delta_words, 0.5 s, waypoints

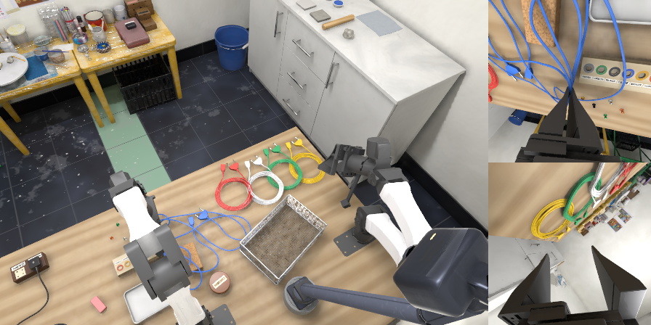R 308 928 615, -54 52 66, -83 -48 -29, 75. L -248 970 393, 10 98 18, -92 16 -37, 5. Camera 1039, 2 83 56, 100 -2 0

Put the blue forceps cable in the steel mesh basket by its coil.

R right 0 L left 2 up 34 near 10 tipaway 14 ccw 15 tipright 24 close 2
